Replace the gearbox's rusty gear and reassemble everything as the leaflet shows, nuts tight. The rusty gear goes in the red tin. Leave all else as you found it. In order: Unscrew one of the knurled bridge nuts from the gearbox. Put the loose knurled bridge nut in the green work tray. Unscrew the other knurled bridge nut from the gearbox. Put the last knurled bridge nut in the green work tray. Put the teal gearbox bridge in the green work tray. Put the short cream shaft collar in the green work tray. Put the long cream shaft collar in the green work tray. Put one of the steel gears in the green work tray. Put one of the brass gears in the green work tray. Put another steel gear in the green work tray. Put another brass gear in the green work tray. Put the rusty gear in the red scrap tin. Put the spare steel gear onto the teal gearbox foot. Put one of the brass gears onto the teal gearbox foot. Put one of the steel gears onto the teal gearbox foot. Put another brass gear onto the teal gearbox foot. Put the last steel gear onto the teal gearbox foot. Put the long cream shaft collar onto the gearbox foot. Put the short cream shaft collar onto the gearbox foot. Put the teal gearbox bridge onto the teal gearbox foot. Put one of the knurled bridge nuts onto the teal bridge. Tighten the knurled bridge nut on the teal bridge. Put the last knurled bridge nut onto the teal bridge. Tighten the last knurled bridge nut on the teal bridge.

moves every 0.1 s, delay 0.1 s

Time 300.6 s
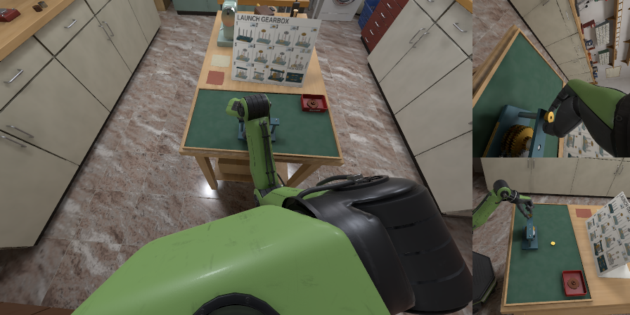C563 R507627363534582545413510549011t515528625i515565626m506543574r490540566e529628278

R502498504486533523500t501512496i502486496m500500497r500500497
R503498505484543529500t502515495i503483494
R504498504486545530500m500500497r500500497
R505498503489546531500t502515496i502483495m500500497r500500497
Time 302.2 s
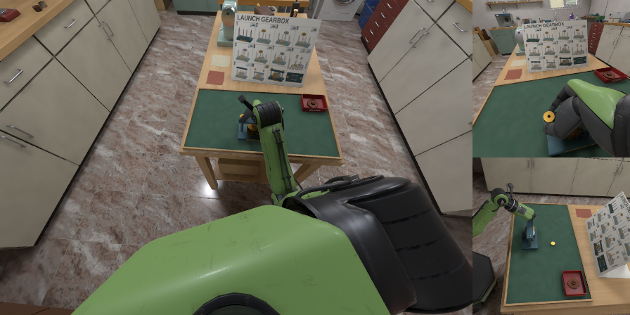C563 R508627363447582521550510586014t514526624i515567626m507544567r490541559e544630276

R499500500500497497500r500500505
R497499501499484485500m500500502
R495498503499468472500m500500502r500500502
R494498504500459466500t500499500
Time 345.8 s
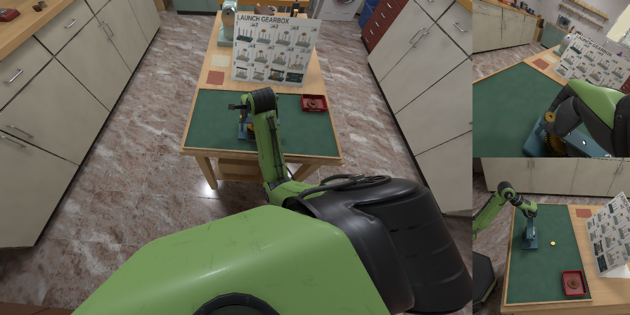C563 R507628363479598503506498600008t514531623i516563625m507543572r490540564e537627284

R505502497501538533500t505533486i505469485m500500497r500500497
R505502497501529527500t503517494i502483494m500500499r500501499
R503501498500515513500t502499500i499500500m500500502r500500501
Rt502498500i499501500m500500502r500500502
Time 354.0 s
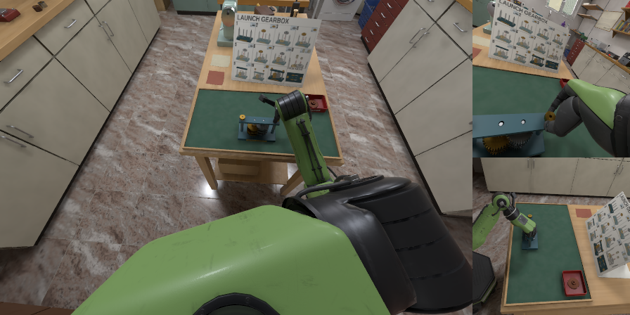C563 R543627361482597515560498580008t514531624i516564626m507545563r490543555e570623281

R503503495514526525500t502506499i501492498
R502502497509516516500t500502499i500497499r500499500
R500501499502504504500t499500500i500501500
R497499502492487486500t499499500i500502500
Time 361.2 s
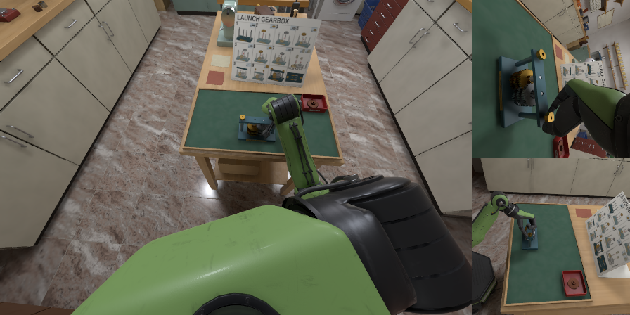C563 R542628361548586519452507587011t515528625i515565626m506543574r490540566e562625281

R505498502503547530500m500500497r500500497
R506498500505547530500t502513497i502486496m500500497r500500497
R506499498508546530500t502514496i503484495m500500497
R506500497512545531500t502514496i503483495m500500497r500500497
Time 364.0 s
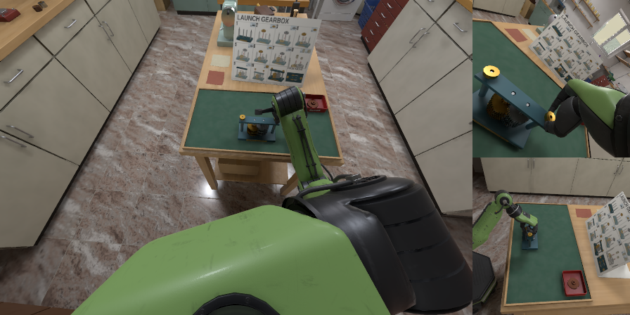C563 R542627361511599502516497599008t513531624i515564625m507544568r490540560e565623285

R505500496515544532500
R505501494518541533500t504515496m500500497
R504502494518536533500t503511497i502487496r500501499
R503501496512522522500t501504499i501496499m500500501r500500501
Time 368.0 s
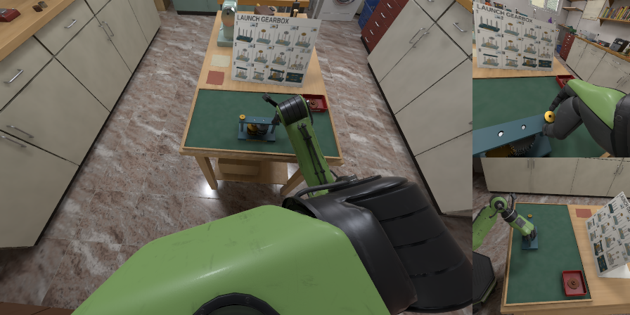C563 R543628361481597516561498579017t515525624i515571626m506543571r490540565e570623281

R495499501489454469500m500500502
R494500500492454470500m500500502
R494501499496453470500t500503501i499495500
R495503497499453469500t500504501i500494500
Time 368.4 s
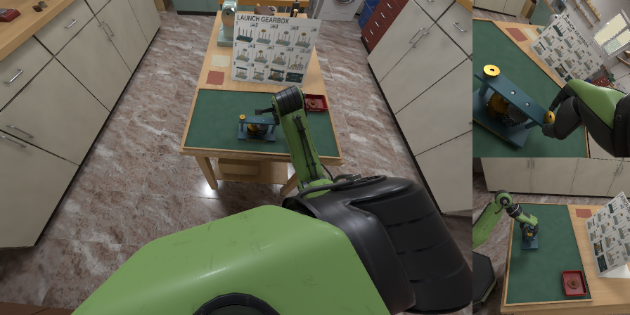C563 R543627361517598501506498600017t515525624i515570626m506543573r490540566e564623285

R496503496501456470500t500505500i500494500
R497501497501473481500i501495499
R499500499500493495500i500498499
R501499501499517512500t500503499i500497499
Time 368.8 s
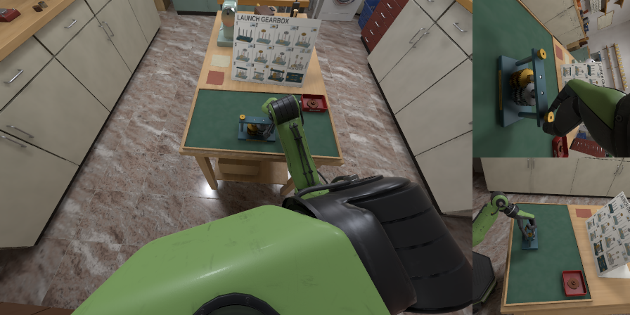C563 R542628361551583524445510583011t515528625i515565626m506543574r490540566e562626280

R503498503499535525500
R504498503500545530500t501506499i501493499
R505498502502547531500t502512497i502487496m500500498r500501498
R506498500506547530500t502517495i503482494m500500497r500500497
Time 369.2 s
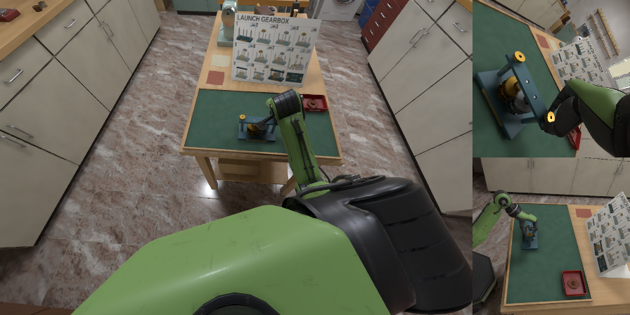C563 R542628361532595506481500598009t514529624i515564626m506543574r490540566e563624284

R506499499509546530500t502515496i502485495m500500497r500500497
R506500497512545531500t503513496m500500497r500500497
R505500496514544532500i502486496m500500497r500500497
R504502495517541533500t503511497i502488496m500500497r500500497
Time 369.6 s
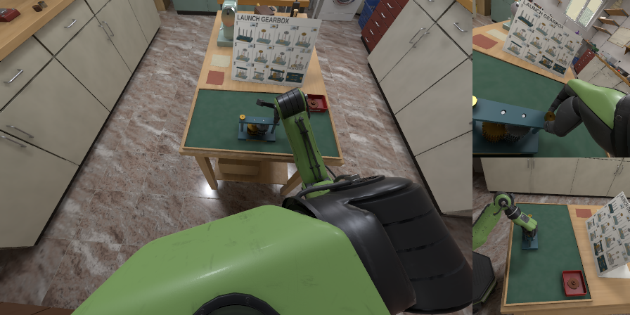C563 R543628361490599509548497588008t514531624i515564625m507543570r490540562e568623283

R504502494519536533500t501508498i501491497
R503501495513522522500t501503499i500497499m500500501r500500501
R501500498504506506500t500499500i500501500m500500502r500500502
R498498503492487486500t500498500i500502500
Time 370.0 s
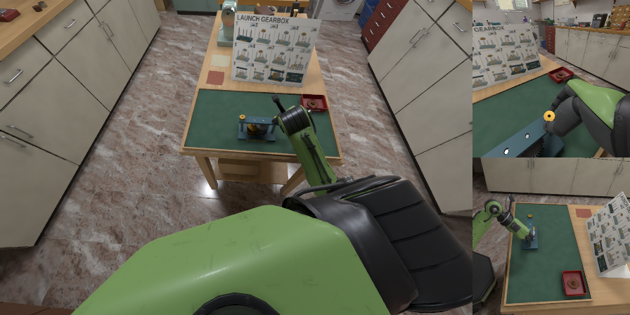C563 R543628361462583541583510556009t514530624i515565625m507543568r490540559e577623272

R496497505484472472500t500497500i500503500
R495498505482462467500t500496500i500504500
R495499504483458467500t500496500m500500502r500500502
R495499502486455468500r500500504
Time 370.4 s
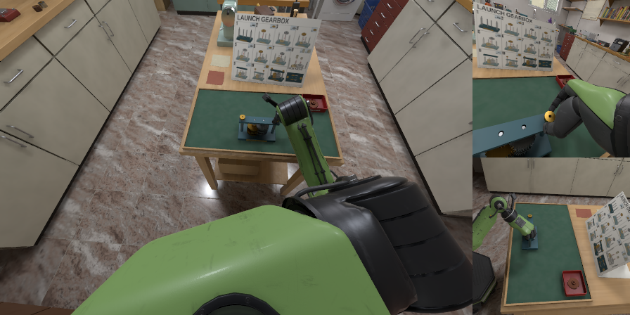C563 R543628361481597517561498579014t514527624i516568625m507543569r490540561e571623280

R494499501490454469500m500500502
R494501500493453470500t501499500m500500502
R495501499496453470500t501504500i500496500m500500503r500500502
R495502497498453469500i499495500r500500501
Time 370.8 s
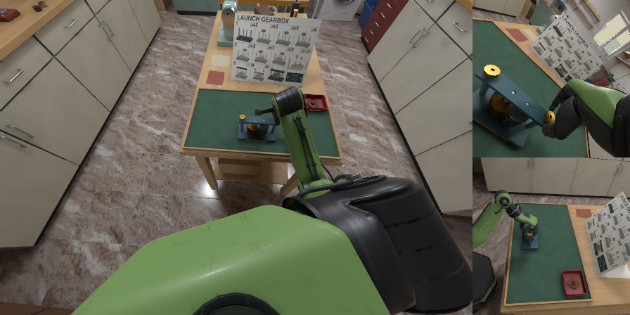C563 R543628361523597503497498600017t515524624i516570625m507543572r490540565e564623285

R496502496500457470500t500504500i499495500
R497502497501473481500t500499500i500499500
R499501499501493495500t500505499i501494498m499500499r500500499
R501499502499517512500t501511497i502487496m500500497r500500497
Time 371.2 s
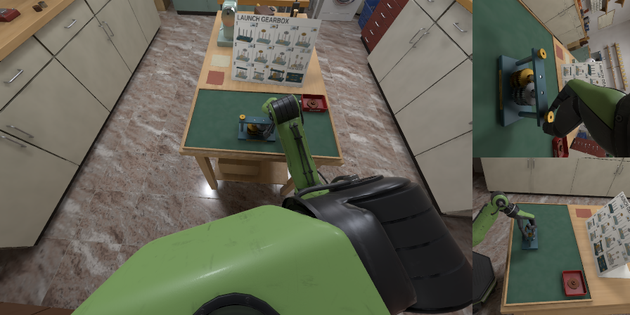C563 R542628361551582524445510583012t515528624i515566626m507543574r490540566e562626280

R503498503498535525500t501517495i502483494
R504498503500545530500m500500497r500500497
R505498502503547531500t502515496m500500497r500500497
R506498500506547530500m500500497
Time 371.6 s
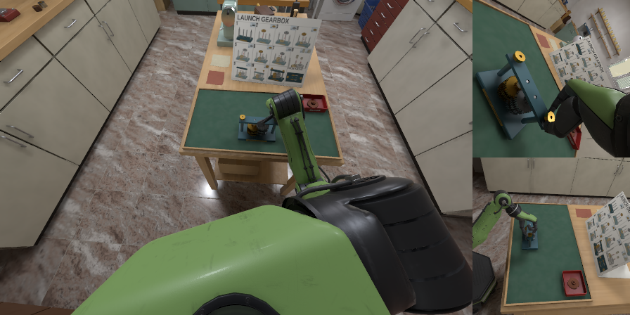C563 R542628361532595505481501598008t514530623i515563625m507543571r490540563e563624284

R506499499509546530500t504515496m500500497r500500497
R506500497512545531500i503484495m500500497
R505500496515544532500m500500497r500501497
R504502495518541534500
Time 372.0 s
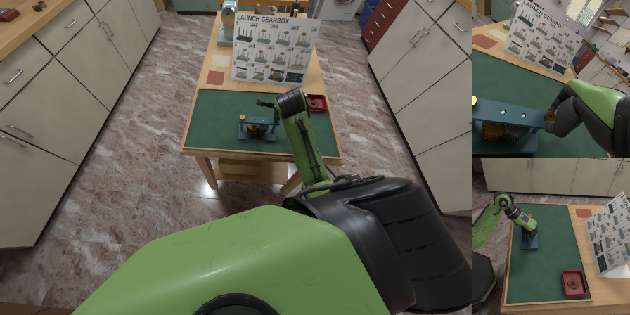C563 R543628361490599509548497588008t515531624i515564625m507543567r490540559e568623283

R504502495519536533500t502510497i502488496m500500498
R503501496512522522500t501503499i500496499m500500501r500499501
R500500499503506506500t500499500i499501500
R498498502492487486500t500499500i499502500
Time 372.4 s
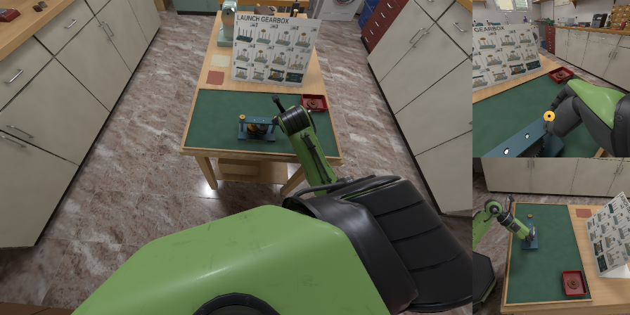C563 R543628361462583542583510555009t515530624i516564625m507543565r490541558e577623273

R497497504484471472500t500497500i500503500
R495498505482462467500
R495499505483458468500t500497500m500500501r500500501
R495499503487456468500t500497500i499501500m500500504r500500504
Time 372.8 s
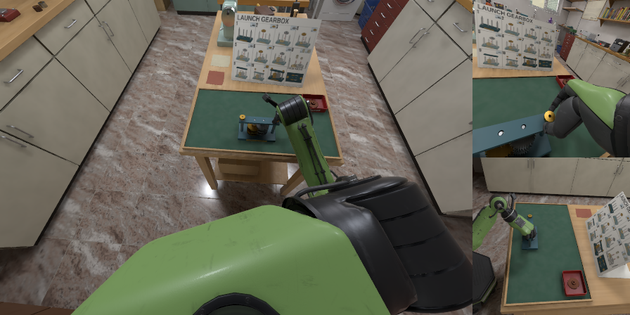C563 R543628361482597516561498580013t515527624i516568625m507543566r490540558e571623281

R495499501490454469500i499501500m500500506r500500505
R494501499493453470500m500500505r500500505
R494501499495453469500t500503500i500497500m499500504r500500504
R495502497498453469500i500496500
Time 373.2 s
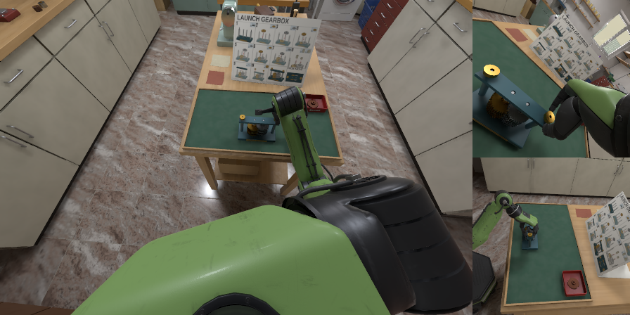C563 R543628361522597503497498600016t515525624i515569625m507543572r490540564e564623285

R496502496501457470500i500496500
R497502497501473481500t500503500i500496500
R499501499500493495500t501500500i500498500
R501499502499517512500t501506499i501492498m500501499r500500498
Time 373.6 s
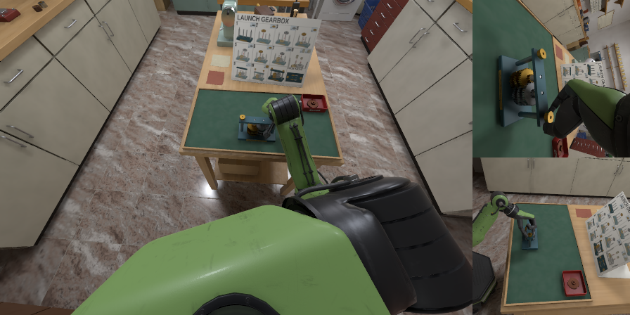C563 R542628361551583524445510583011t515528624i515566625m506543574r490540566e562626280

R503498503499536525500t501513497i502486496m500500497r500500497
R504498503500545530500t501515496i502484495r500500497
R505498502503546530500t502516496i502484495m500500497r500500497
R506498500506547530500m500500497r500500497
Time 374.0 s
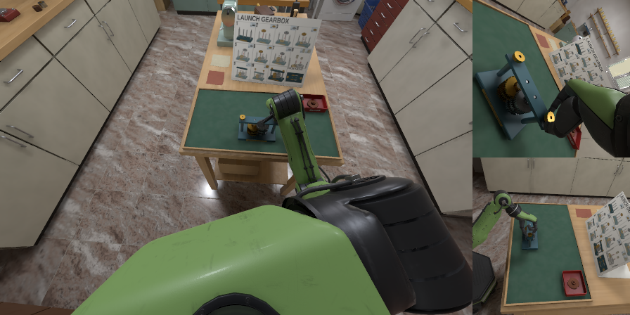C563 R542628361532595505482500598008t513530624i515563625m506543571r490540563e563624284

R506499498509547530500t504516495m500500497r500500497
R506500497512545531500i503484495m500500497r500500497
R505501496514544532500
R504502495518541534500t504514496m500500497r500501498
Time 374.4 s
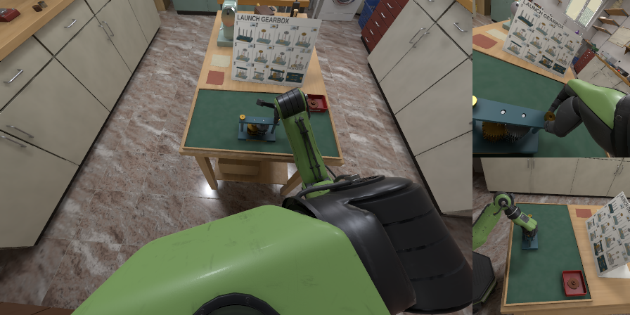C563 R543628361490599509548497588007t514531624i515564625m506543568r490540559e568623283

R504502495519536533500t502510497i501487496
R503501496513522522500t501503499i500496499m500500501r500500501
Rt500499500i500501500
Rt500499500i500502500
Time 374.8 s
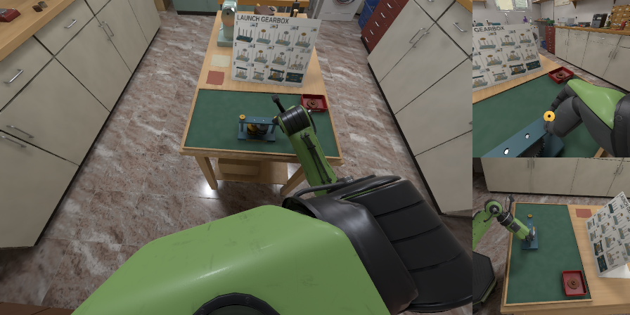C563 R543628361462583542583510556008t514530624i516564625m506543565r490541558e577623272

Rt500498500i500503500
Rt500497500i500504500
Ri500503500
R499500501498498497500t501497500m500500502r500500503
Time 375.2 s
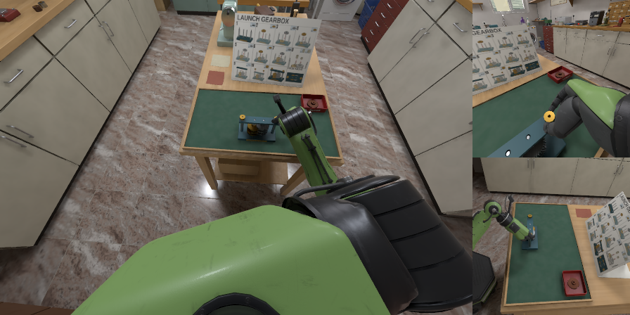C563 R543628361462582543583510555013t514528624i516568626m506543567r490540559e577622272

R498499503491486485500m500500505r500500505
R497498505484472472500t501498501i499500500m500500506r500500505
R495498505482462467500r500500504
R495499504484458468500
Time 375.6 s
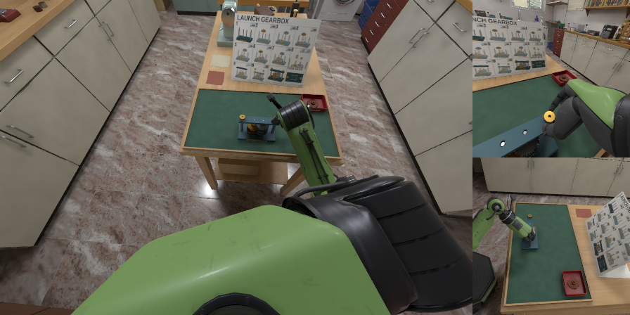C563 R543628361473593526572501570017t515525624i516570626m506543572r490540564e573623278

R495499502487455468500t500499500m500500501
R495499501490454469500
R495501500493453470500
R494502499495453469500t500505500i500495500
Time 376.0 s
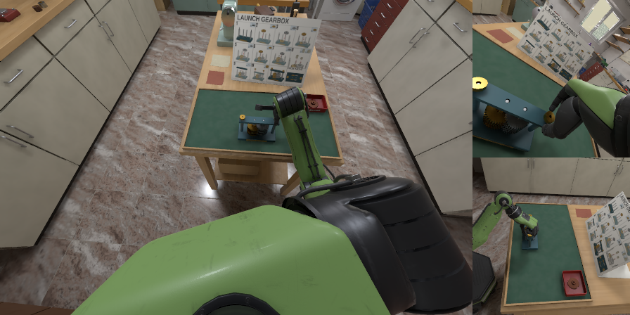C563 R543628361512599502515496599018t515524625i515570626m506543573r490540566e565623285

R495502497498453469500t500506500i500494500
R496502496500457471500t500506500i500494500
R497502497501473481500t500504499i500496499
R499501499500493495500t501508497i502491497m500500499r500500498
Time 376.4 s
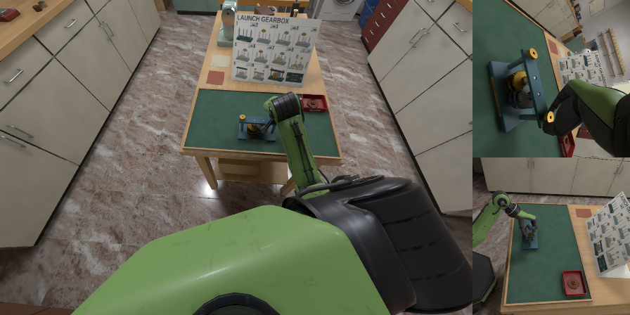C563 R542628361548585520451508587011t515528625i515565626m506543574r490540566e562625281

R501499501499517512500t501514496i502485495m500500497r500500497
R503498503499535524500t501516495i502484495r500500497
R504497503501544530500i502484495m500500497r500500497
R505497502503547531500t503516495m500500497r500500497
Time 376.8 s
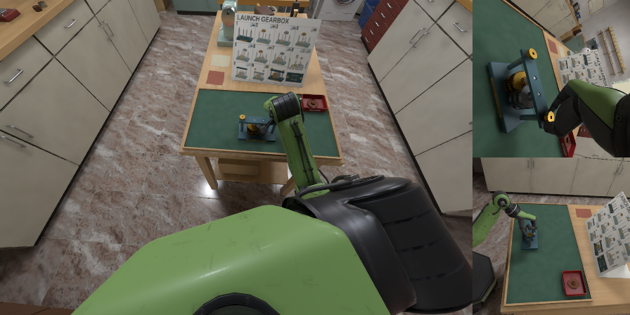C563 R542628361541591512465504594008t514530624i515563625m506543571r490540563e562624282

R505498500506547531500m500500497r500500497
R505499499509547530500i503484495m500500497r500500497
R506500498512545531500
R505500496514544531500t504514496m500500497r500501498
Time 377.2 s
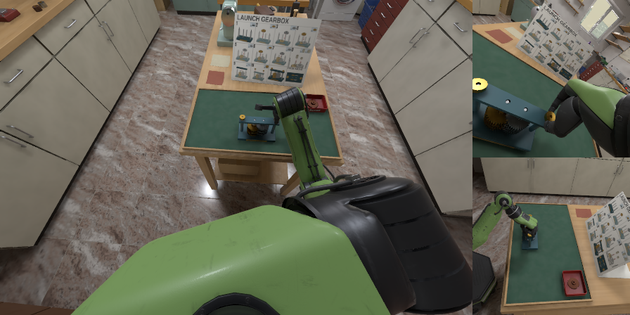C563 R543628361500600504533496594007t514531623i515564625m506543568r490540559e567623284

R504501495517541533500
R504502495519536533500t502511497i501487496
R503501496513522522500t500504499i500496499m500500501
R500500499504506506500t500499500i500501500m500500502r500499501
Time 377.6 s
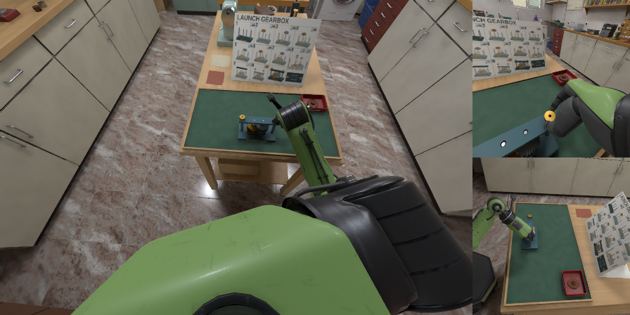C563 R543628361466587536580507560008t514531624i516564625m507543565r490541557e575623274

R497499502492487486500t500498500i500502500
R496498504484472472500t500497500i500503500
R495497505482462467500t500497500i500503500
R495498505483458467500
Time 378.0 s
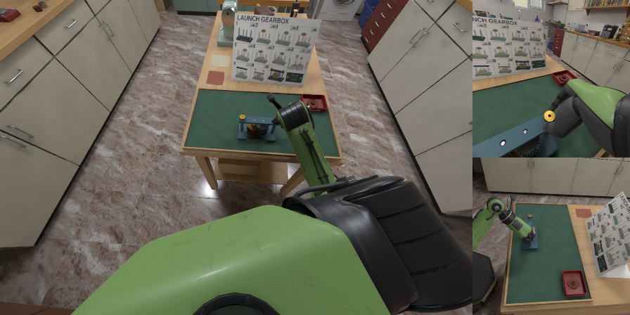C563 R543628361473593526571501570012t514528624i516567626m507543567r490540558e573623278

R495499503486456468500t501498500m500500503r500500503
R495500501490454469500t501498500i500501500m500500505r500500505
R495501499493453470500m500500506r500500506
R495501498496453470500t500503501i499495500m500500505r500500505
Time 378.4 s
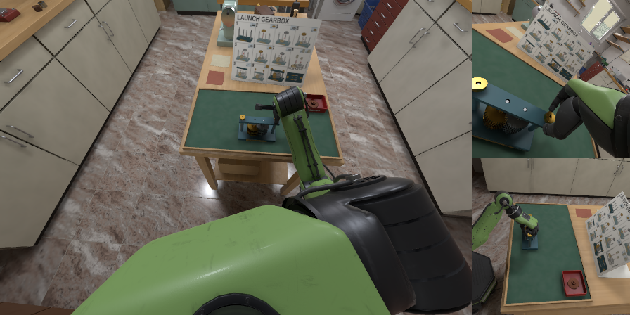C563 R543628361512599501515497599016t514526624i516569626m507543569r490540561e565623285

R495502497498453469500t500503501
R495503497500457470500t501504501i500495500
R497502497501473481500t501504499i501496499
R499500499501493495500t501509497i501491497m500500498r500500498
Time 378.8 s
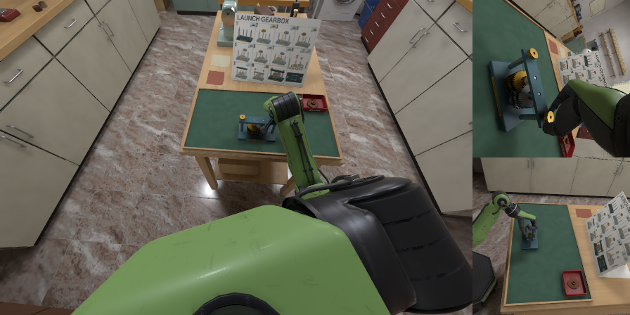C563 R542628361548585520451508587011t515528625i515565626m507543574r490540566e562625281

R501499502499517512500t501514495i502485495m500500497r500500497
R503498503499536525500t501516495i503483494m500500497r500500497
R504497503501545530500m500500497r500500497
R505497502503546530500i502484495m500500497r500500497
